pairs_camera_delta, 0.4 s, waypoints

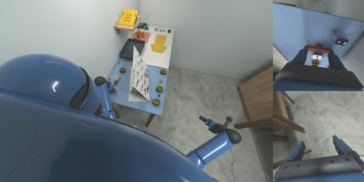R 558 238 718, 17 -4 98, 86 50 -13, 94. L -236 -7 849, 8 26 96, -96 -24 14, 67. Base. Camera 1556, 0 -51 -86

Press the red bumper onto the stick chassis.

R: position x=+0 y=+0 z=+0 | L: position x=+0 y=-1 z=+2 rotation rx=+0.0 ry=+0.1 rz=+0.0 grip=-10 | base forward=+0 left=+0 turn_left=+0.0
